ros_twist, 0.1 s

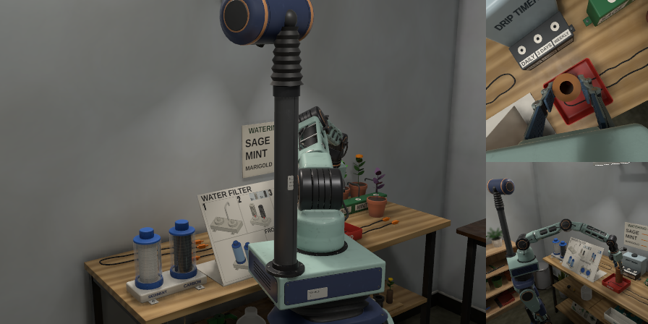R 684 -348 124, 28 0 -96, -1 -100 0, 54. Base. Camera -1157 584 777, 93 -30 -23, -31 -95 -1

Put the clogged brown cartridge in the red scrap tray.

twist: {linear: {x: 0.000, y: -0.002, z: -0.029}, angular: {x: 0.00, y: 0.00, z: 0.00}}
gripper: {position: 0.080}
cmd_vel: {linear: {x: 0.000, y: 0.000}, angular: {z: 0.00}}
